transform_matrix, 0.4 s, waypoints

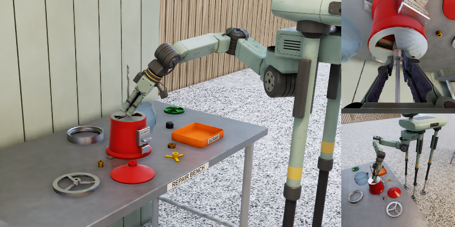R 714 228 167, 52 24 -82, -43 90 0, 20. Base. Camera -368 1381 645, 58 -76 -30, -79 -62 2
matrix: -0.743 -0.426 0.517 0.714 -0.349 0.905 0.244 0.228 -0.571 0.001 -0.821 0.167; gripper: 0.020
base: 0.000 0.000 0.000

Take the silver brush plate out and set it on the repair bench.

matrix: -0.743 -0.425 0.517 0.714 -0.349 0.905 0.244 0.228 -0.572 0.001 -0.820 0.313; gripper: 0.000
